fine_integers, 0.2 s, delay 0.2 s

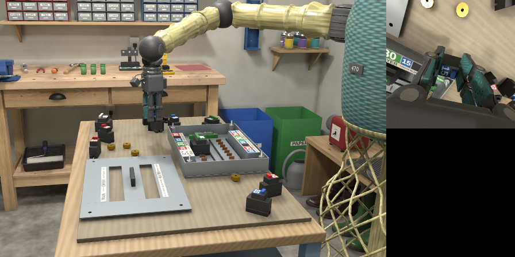R 744 -357 123, 0 0 -100, 12 -99 0, 33. Base. Camera 1054 1020 528, -30 -90 -31, -95 31 2
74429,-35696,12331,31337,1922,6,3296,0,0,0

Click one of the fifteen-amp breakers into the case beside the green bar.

74342,-35735,12855,31336,1919,-23,2327,-4,0,-2
